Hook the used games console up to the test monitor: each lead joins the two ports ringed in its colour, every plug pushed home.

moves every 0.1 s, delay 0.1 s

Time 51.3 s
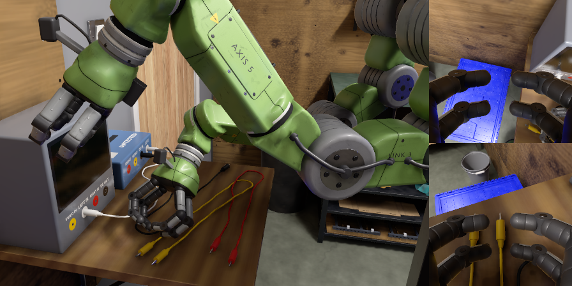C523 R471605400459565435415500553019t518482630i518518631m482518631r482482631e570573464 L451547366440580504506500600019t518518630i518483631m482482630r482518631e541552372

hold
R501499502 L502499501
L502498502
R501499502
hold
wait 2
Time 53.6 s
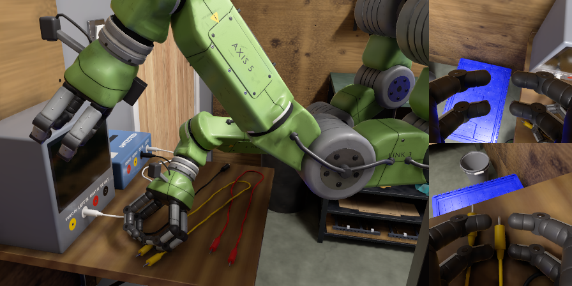C523 R469611397459564435416500554013t518486630i518514631m482514630r482485631e567574463 L451546367440580504506500600019t518518630i518483631m482482630r482518631e541552372

Rt500503500i500495500m500495500r500505500
Rt500503500i500495500m500495500r500505500
Rt500503500i500495500m500501500r500500499
Rt500504500i500495500r500499499
Rt500504500i500495500m500501499
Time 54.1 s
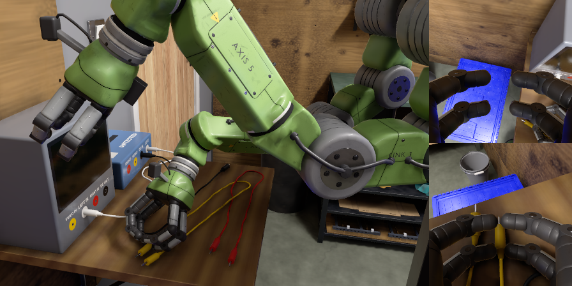C523 R469611397459564435416500554001t518491631i518508631m482512631r482487631e567574463 L451546367440580503506500600019t518518630i518483631m482482630r482518631e541552372

Rt500504500i500495500
Rt500504499i500494499
Rt500505499i500494499
Rt500505499
Rt500506499i500495498
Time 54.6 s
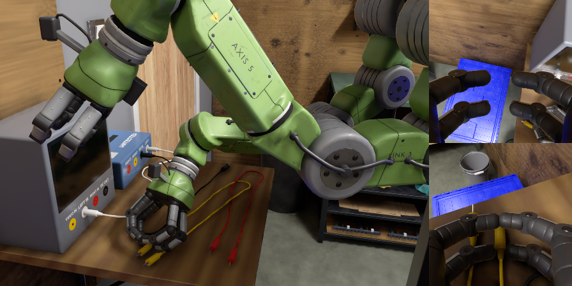C523 R469611397459564435416500554000t518493632i518505633m482512630r482487630e567574463 L451546367440580504506500600019t518518630i518483631m482482630r482518631e541552372

Rt500506498
Rt500505496i500490494m500494498r500505498
Rt500505495r500506497
Rr500506498
Ri500489494m500495498r500506498
R501499501t500507495i500489493m500494497r500507497
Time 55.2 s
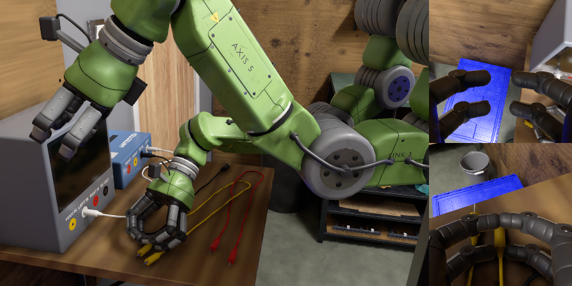C523 R469611397459564435416500554000t518494632i518505633m482511630r482488630e568574463 L451546367440580504506500600019t518518630i518483631m482482630r482518631e541552372

R501493501500501500500i500488492m500493496
R500484501500504500500i500487492m500492496r500508496
R498475500499509501500t501508494m500491495r500509495
R496471501499513501500t501509494i500486491r500510495 L502499501
R493474501500518500500i500485490m500490494r500511494
